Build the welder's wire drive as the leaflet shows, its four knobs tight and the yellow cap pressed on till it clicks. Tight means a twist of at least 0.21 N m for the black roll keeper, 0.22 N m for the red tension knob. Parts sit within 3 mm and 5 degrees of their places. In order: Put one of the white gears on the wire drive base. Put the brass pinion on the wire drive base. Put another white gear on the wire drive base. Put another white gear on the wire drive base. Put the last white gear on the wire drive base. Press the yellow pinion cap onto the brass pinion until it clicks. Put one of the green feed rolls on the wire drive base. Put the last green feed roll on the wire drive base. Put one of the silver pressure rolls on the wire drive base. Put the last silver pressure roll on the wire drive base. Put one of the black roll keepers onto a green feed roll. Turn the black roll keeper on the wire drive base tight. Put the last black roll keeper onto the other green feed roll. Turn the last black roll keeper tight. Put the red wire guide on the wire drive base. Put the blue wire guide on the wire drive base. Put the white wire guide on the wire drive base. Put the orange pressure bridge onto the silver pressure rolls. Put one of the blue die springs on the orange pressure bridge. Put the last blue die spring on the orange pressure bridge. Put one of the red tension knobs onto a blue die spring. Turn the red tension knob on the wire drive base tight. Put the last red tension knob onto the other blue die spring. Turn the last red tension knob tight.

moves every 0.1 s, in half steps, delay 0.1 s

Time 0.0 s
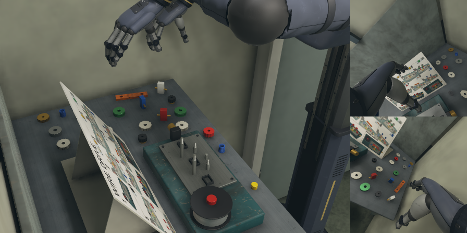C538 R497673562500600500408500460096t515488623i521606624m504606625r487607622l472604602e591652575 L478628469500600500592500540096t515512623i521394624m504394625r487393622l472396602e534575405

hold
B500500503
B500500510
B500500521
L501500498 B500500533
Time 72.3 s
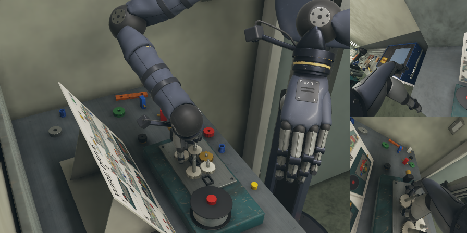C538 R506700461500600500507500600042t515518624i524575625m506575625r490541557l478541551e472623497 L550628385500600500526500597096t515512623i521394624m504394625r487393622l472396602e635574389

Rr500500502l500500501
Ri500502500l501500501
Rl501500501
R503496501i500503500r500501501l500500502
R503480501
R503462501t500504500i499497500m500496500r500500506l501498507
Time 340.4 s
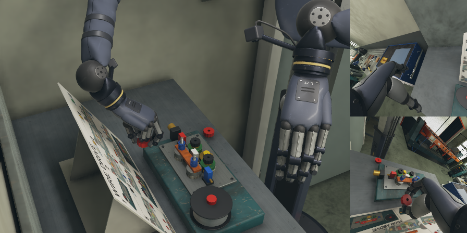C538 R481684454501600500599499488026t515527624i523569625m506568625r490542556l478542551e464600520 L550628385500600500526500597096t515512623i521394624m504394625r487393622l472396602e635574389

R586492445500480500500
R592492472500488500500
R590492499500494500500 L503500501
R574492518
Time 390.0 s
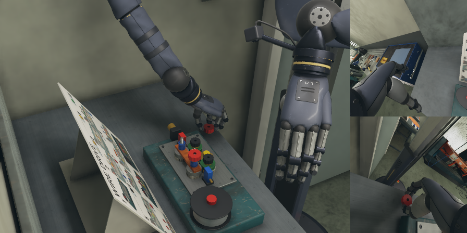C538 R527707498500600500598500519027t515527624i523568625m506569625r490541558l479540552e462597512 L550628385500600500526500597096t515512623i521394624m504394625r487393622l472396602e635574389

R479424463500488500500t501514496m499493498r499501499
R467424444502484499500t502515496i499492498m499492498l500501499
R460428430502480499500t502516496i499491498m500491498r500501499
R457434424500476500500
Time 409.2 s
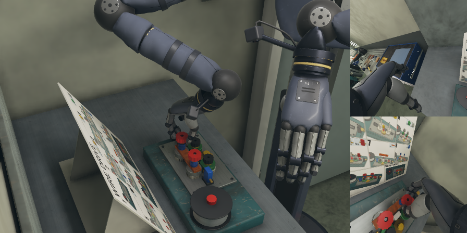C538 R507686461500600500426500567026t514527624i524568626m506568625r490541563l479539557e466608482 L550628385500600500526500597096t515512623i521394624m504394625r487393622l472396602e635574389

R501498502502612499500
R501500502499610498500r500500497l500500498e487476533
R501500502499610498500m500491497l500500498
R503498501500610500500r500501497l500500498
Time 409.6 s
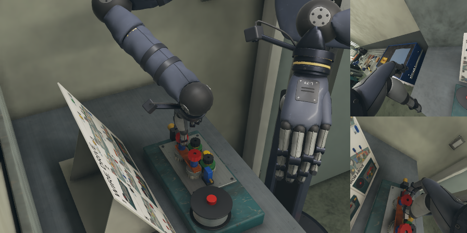C538 R506686461500600500499500600025t515527625i524567626m506567625r490541560l479540554e464606487 L550628385500600500526500597096t515512623i521394624m504394625r487393622l472396602e635574389

R503498501500610500500
R503500501499610498500r499501498l500501498
R503498501499612498500
R503498501499612498500
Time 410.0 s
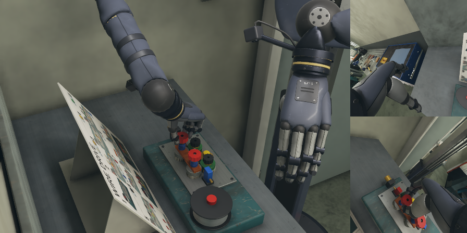C538 R506686461500600500573500569025t515526625i524567626m506566625r490542557l479541552e462600499 L550628385500600500526500597096t515512623i521394624m504394625r487393622l472396602e635574389

R503500501500610500500t501522494r500501499l500501499
R503500501498610501500
R503498501498602501500
R503498501497564499500
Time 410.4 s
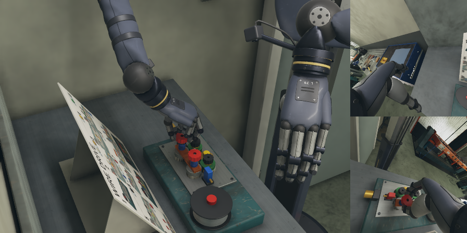C538 R506686461500600501600501494026t514526625i524567626m506567625r490542556l478542551e461589513 L550628385500600500526500597096t515512623i521394624m504394625r487393622l472396602e635574389

R502498499497524499500
hold
hold
R502500499500496500500t503517496i499492498m500493498
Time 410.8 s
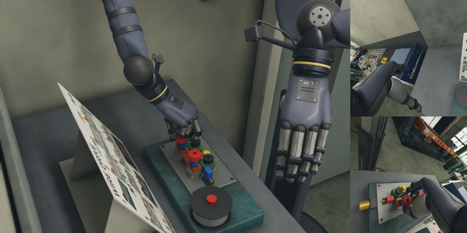C538 R506686461500600500597500475026t513526625i524567626m506567625r490542556l478542551e461584517 L550628385500600500526500597096t515512623i521394624m504394625r487393622l472396602e635574389

R504500499500488500500t501506499i499497499m500498499
R504498499500452500500t500499500i500501500m500501500
R503500501500412500500t499498500i500502500m500502500
R502500499500392500500t499498499i500504500m500504500
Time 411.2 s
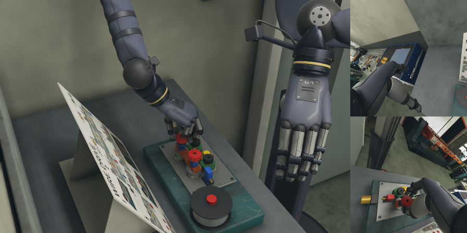C538 R507686461500600500600500498029t515523625i524567626m506567625r490542556l478542551e461586515 L550628385500600500526500597096t515512623i521394624m504394625r487393622l472396602e635574389

R501500497500388500500t499497499i500505500m500505500e501558431
R501500497501386502500t500497499i500505500r500500503l500498504
R500500500501386502500t501499500i500502500r500499504l500499503
R501500502501386502500r500498507l501498506
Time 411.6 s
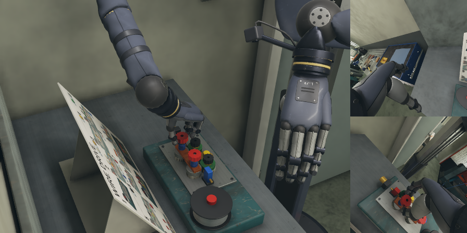C538 R507686461501600499570500571038t514520624i524573626m506572625r490542558l478540553e461597502 L550628385500600500526500597096t515512623i521394624m504394625r487393622l472396602e635574389

R498500501501386502500m501500500r500499504l501499503e513534435
R498500501501388502500r500500503l500500502
R499500498501388502500t500501500r500500502l500500502
R500500500501386502500r500500502
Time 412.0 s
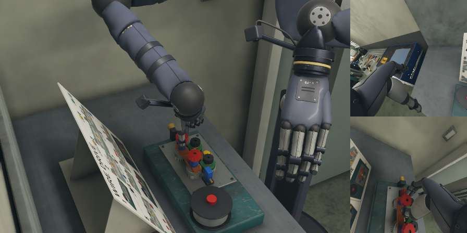C538 R507686461501600499496501600037t515520624i524573626m507573625r490541563l478540556e464605490 L550628385500600500526500597096t515512623i521394624m504394625r487393622l472396602e635574389

R500498500501386502500r500500502
R500498500499388503500r500500502l501500502e507508474
R500500500499388503500t500505500i500494500m500495500
R500500500499388503500r500499501
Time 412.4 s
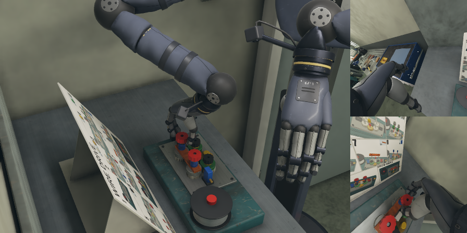C538 R507686461501600500431501572037t515521624i524573626m507573625r490541565l479539559e466608483 L550628385500600500526500597096t515512623i521394624m504394625r487393622l472396602e635574389

R500498500501396502500t500505500i500493500m500495500
R502498499500434500500t500502500i499499500m500499500
R502500499500484500500t500508498i499495498m500496498r500500499l500500499
R502500499498544501500t501515496i499491497m499493497r500500497l500500497
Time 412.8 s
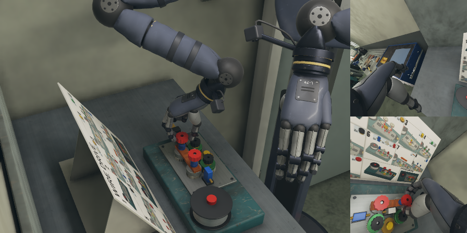C538 R507686461500600500401500512029t515524625i524569626m507569626r490540566l479539560e465607484 L550628385500600500526500597096t515512623i521394624m504394625r487393622l472396602e635574389

R502500499500588500500t501520494i499488496m499490496
R502500499500608500500t502520494i498489497r500500497l501500497e505506491
R500498500500612500500i498489497m500489496r500500497l501501498
R501498502502612499500t504519495r500500497l501501498
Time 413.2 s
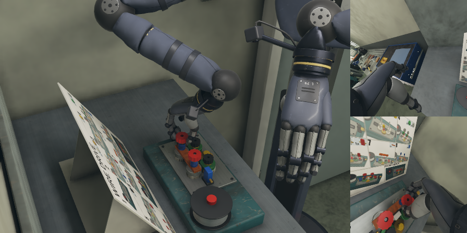C538 R507686461500600499426500567026t513527624i524567625m506568625r490540563l479539556e466609483 L550628385500600500526500597096t515512623i521394624m504394625r487393622l472396602e635574389

R501498502502612499500r500500497l500500498
R501498502500610500500
R501498502500610500500r500501497l500500498
R503498501499610498500
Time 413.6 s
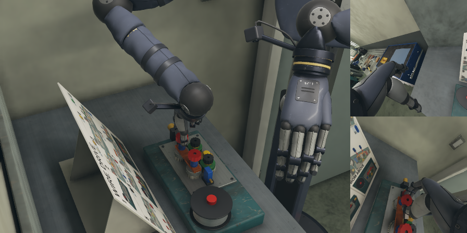C538 R507686461499600500499500600026t514526624i525567625m506568625r490540560l479540554e465607487 L550628385500600500526500597096t515512623i521394624m504394625r487393622l472396602e635574389

R503498501499612498500
R503498501499612498500m500491497r500501498l500501498
R503498501500610500500
R503498501500610500500
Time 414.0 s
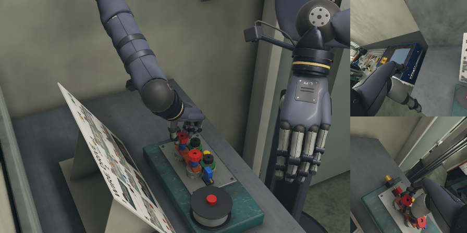C538 R506686461500600500573500568026t515526624i525567625m507567625r490541557l479541552e462600500 L550628385500600500526500597096t515512623i521394624m504394625r487393622l472396602e635574389

R503498503499610498500m499491497r499501499l500501499
R503498501499610498500
R503498501500602500500
R503498501498564501500
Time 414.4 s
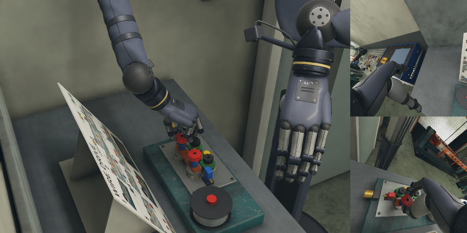C538 R506687461500600501600500494026t514526624i524567625m506567625r490542556l478542551e461589513 L550628385500600500526500597096t515512623i521394624m504394625r487393622l472396602e635574389

R503498501497524499500
hold
hold
R504498500500496500500t503515496i498492498m500493498r500501500
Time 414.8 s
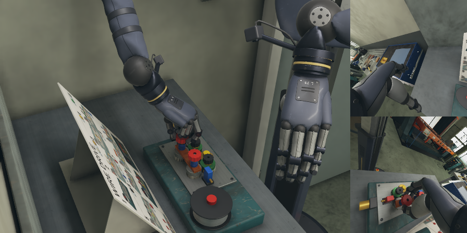C538 R506687461500600500597500475026t514526624i524567625m506567625r490542556l478542551e461584517 L550628385500600500526500597096t515512623i521394624m504394625r487393622l472396602e635574389

R504498500500488500500t501505499i499497499m500498499
R504498500500452500500t500499500i500501500m500501500r500499500
R504500500500412500500t500498500i501502500m500502500r500499500
R502500499500392500500t499498500i501504500m500504500e497556443
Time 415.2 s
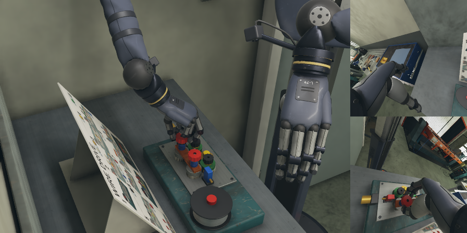C538 R507686461500600500600500498030t515523625i524567625m506568625r490542556l478542551e461586515 L550628385500600500526500597096t515512623i521394624m504394625r487393622l472396602e635574389

R501500497500388500500t499498499i500505500m500504500
R499500496501388502500
R500500500501388502500
R498500501501386502500r500499502l501498502
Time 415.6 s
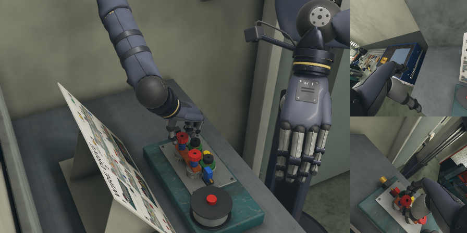C538 R507686461501600499570500571037t514520624i524572625m506572625r490542556l478542551e461598503 L550628385500600500526500597096t515512623i521394624m504394625r487393622l472396602e635574389

R498500501501386502500r500499506l501498505e512534433
R500500500501388502500t501501500r500499505l500499504
R499498498501388502500t501501501l500499503
R499500498501386502500r500500502l500499504
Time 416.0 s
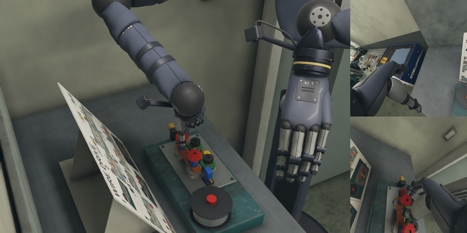C538 R507686461501600500496500600037t514521624i524572625m506572625r490540561l478540555e464605490 L550628385500600500526500597096t515512623i521394624m504394625r487393622l472396602e635574389

R500500500501386502500r500500502l501499504
R500500500499388503500r500500502
R500500500499388503500t500505500i499496500m500496500r500500504l500500502
R500500500499388503500t500506500m500495500r500500503l500500501
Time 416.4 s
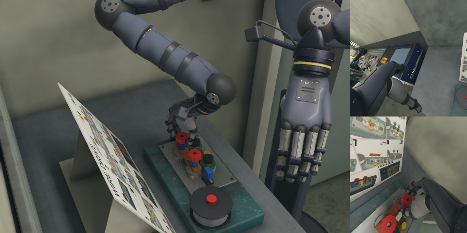C538 R507686461501600500431501572036t515521625i524572625m506572625r490540563l479539559e466609484 L550628385500600500526500597096t515512623i521394624m504394625r487393622l472396602e635574389

R500498500500396500500t500506500i500496500e493482505
R500498500500434500500t500502500i500501500m501500500
R502500499498484501500t500508498i500497499m500497499r500500499
R500500500499544503500t501515495i499493498m500493497r500500497l501500497
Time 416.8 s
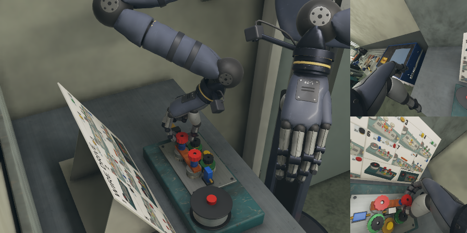C538 R507686461501600500401501511029t515525625i524570625m506569626r490540566l478539560e465607484 L550628385500600500526500597096t515512623i521394624m504394625r487393622l472396602e635574389

R500500500501588502500t501520493i499490497m500490496
R500500500502608499500t502520494i499491498r500500497
R500498500500612500500m500490497r500500497l501501497
R501498502500612500500
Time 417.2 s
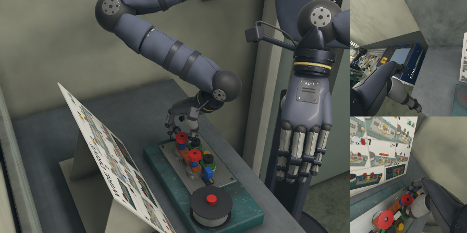C538 R507687461500600500426500567026t514527624i524568625m506568625r490540563l479539557e466609483 L550628385500600500526500597096t515512623i521394624m504394625r487393622l472396602e635574389

R501498502499612498500r500500497
R501498502499612498500r500500497l500500498e487478533
R501498502500612500500
R501498502499612498500r500501497l500500498
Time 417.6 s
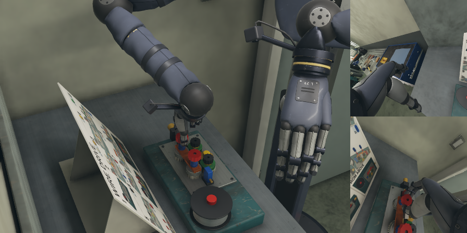C538 R507687461499600500499500600026t515527624i524568625m506568625r490540559l479540554e465608488 L550628385500600500526500597096t515512623i521394624m504394625r487393622l472396602e635574389

R501498504499610498500
R503498503499610498500
R503498503499610498500t503520494r499501499l500501499
R503498503500610500500
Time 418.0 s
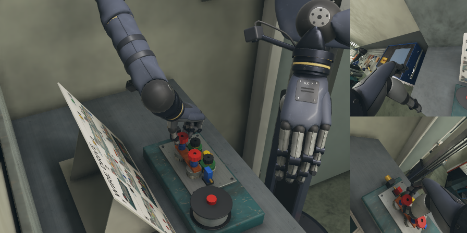C538 R506687461500600500573500569026t515527624i524568625m506567625r490541557l479540552e462601499 L550628385500600500526500597096t515512623i521394624m504394625r487393622l472396602e635574389

R503498503500610500500
R505498502497612499500r500502499l500501499
R505498502497604499500
R503498503498564501500
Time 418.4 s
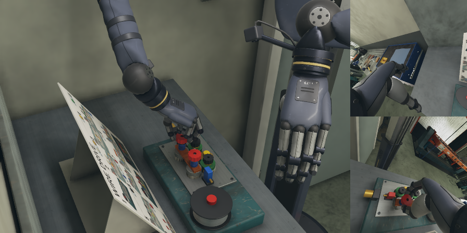C538 R506687461500600501600500494026t516527624i524568625m506567625r490543556l478541551e461589513 L550628385500600500526500597096t515512623i521394624m504394625r487393622l472396602e635574389

R505498502500524500500
hold
hold
R504498500498496501500t502515496i499494499m500494498
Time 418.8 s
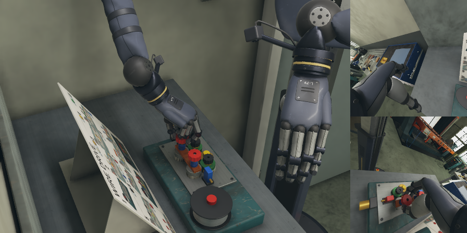C538 R506687461500600501597500474026t515527624i524568625m506567625r490543556l478542551e461584517 L550628385500600500526500597096t515512623i521394624m504394625r487393622l472396602e635574389

R505498502498488501500t500505499i499498500m500498499
R505498502500450500500t500499500i500501500m500501500
R504500500500410500500t500498500i500502500m500502500
R503500501500390500500t500498500i500504500m500504500e498558441
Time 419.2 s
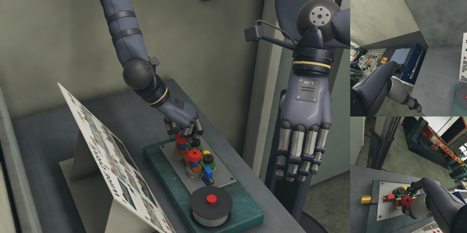C538 R507686461500600500600500498029t516524625i524568625m506568625r490543556l478542551e461586515 L550628385500600500526500597096t515512623i521394624m504394625r487393622l472396602e635574389

R502500499500388500500t499498500i500503500m500504500
R501500497500386500500i500501500
R500500500501386502500t499499499
R499500498501386502500
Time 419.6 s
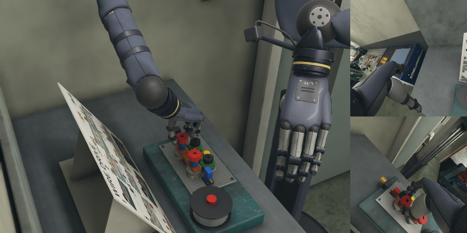C538 R507687461501600499570500571035t516521625i524571625m506572625r490543556l478542551e461598503 L550628385500600500526500597096t515512623i521394624m504394625r487393622l472396602e635574389

R500500500501386502500r500499502l500499501
R500500500501386502500i500501500r500498506l501498505e513530441
R499500498501386502500r500499504l500499504
R499498498501386502500r500497504l501499506
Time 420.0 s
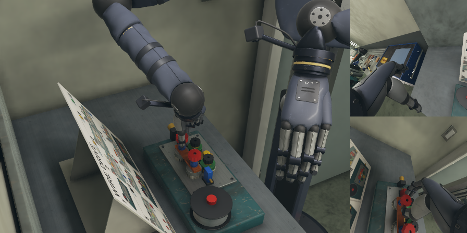C538 R507687461501600500496500600036t515521624i524571625m506572625r490542559l478540554e464606490 L550628385500600500526500597096t515512623i521394624m504394625r487393622l472396602e635574389

R500498500501386502500t500500501r500498504
R500500500499386503500l501499504
R500500500499386503500t500503500i500496500m500496500r500501504
R500498500500386500500t500505500m500495500
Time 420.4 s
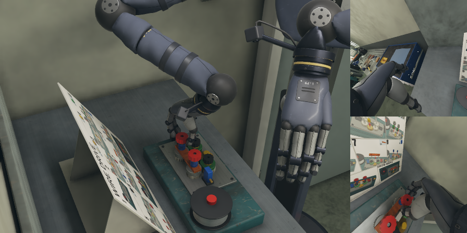C538 R507687461500600500424500565036t515521625i524572625m506572625r490540564l479539559e466610484 L550628385500600500526500597096t515512623i521394624m504394625r487393622l472396602e635574389

R500498500500394500500t500506500i500496500m500495500e493482505
R502500499499434503500i499501500m500501500
R501500497499486503500t500503499i499498499m500499499
R501500497500544500500t500509497i499494498m500495498r500500498l500501498
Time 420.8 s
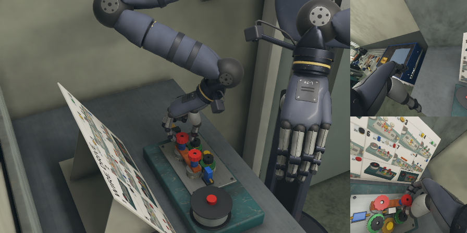C538 R507687461500600500401500511029t516525625i524570625m506569625r490541566l479539559e465607485 L550628385500600500526500597096t515512623i521394624m504394625r487393622l472396602e635574389

R499500498500588500500t501516495i499490498m500490497r500500497l500500497
R500500500500608500500t502519495i499490498m500490497l501500497
R500498500500612500500r500500497l501501497
R501498502500612500500t503518495r500500497l501501498
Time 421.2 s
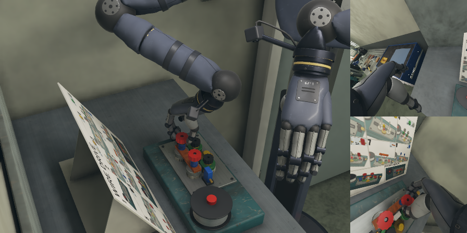C538 R507687461500600500426500567026t514527624i524568625m506568625r490540563l479539556e466610483 L550628385500600500526500597096t515512623i521394624m504394625r487393622l472396602e635574389

R501500502500612500500l500500498
R501500502501612497500r500500497l500500498e487478533
R501498502499614498500
R501498502500612500500i498491498r500501497l500501498
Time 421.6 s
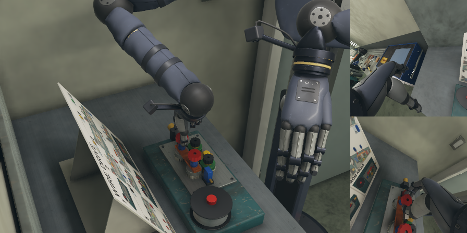C538 R507687461500600500498500600026t515526624i524568625m507567625r490540560l479540554e465608488 L550628385500600500526500597096t515512623i521394624m504394625r487393622l472396602e635574389

R501500502500612500500
R501500502499612498500
R503498501499612498500r499501498l500501499
R503498503499610498500
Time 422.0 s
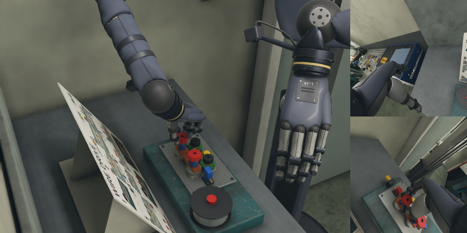C538 R506687461500600500565500576026t515526624i524568625m507567625r490541558l479541552e462601500 L550628385500600500526500597096t515512623i521394624m504394625r487393622l472396602e635574389

R503500503497610499500
R503498501498612501500
R503498501500604500500
R503498501499566498500
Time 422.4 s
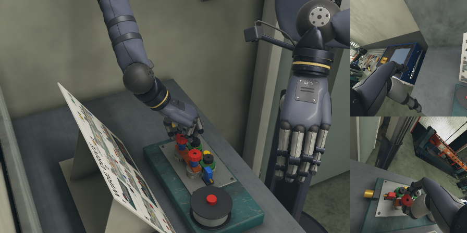C538 R506687461500600501600500494026t515526624i524567625m506567625r490542556l478542551e461589513 L550628385500600500526500597096t515512623i521394624m504394625r487393622l472396602e635574389

hold
R503498501498504501500
hold
hold
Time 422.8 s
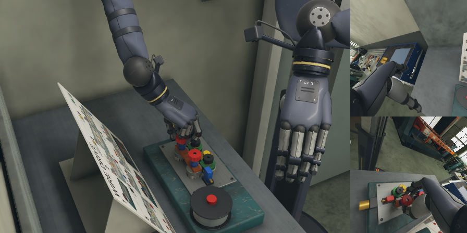C538 R506687461500600500597500475026t515526624i524567625m506567625r490542556l478542551e461584517 L550628385500600500526500597096t515512623i521394624m504394625r487393622l472396602e635574389

hold
hold
R503500501500498500500t502510498i500496499m500496499
R503500501500488500500t501500500i500500501m500499500
R504498500500452500500t500499500i500502500m500502500
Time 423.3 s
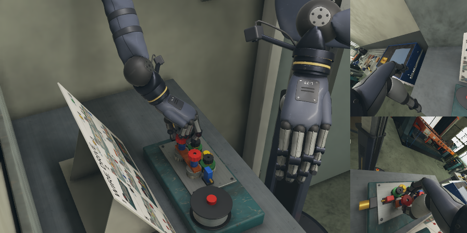C538 R506687461500600500597500475026t515526624i524567625m506567625r490542556l478542551e461584517 L550628385500600500526500597096t515512623i521394624m504394625r487393622l472396602e635574389

R503500501500412500500t499498500i500503500m500503500
R500500500500392500500t499498500i500504500m500504500
R501500497500388500500i500503500e501560433
R500500496501388502500
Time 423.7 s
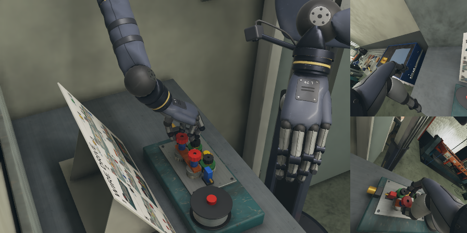C538 R507687462500600499596500528034t516521625i524570625m506570625r490542556l478542551e461593510 L550628385500600500526500597096t515512623i521394624m504394625r487393622l472396602e635574389

R499500496501388502500
R500500500501388502500m500501500r500499501l500499501
R501500502501388502500r500498503l500498504
R500500500501388502500m500501500r500499506l500499503
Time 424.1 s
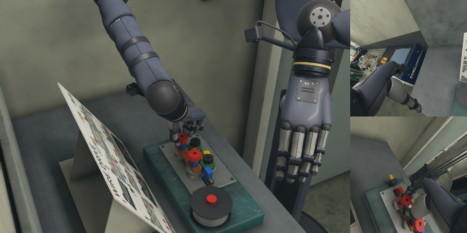C538 R507687461501600500554500584036t515521624i524572625m506571625r490542556l478542551e463603496 L550628385500600500526500597096t515512623i521394624m504394625r487393622l472396602e635574389

R499500498501388502500l501499505e514524447
R499500498499386503500r500500503l501499504
R500500500499386503500r500500502l501499504
R502500499501388502500r500500502l500500502
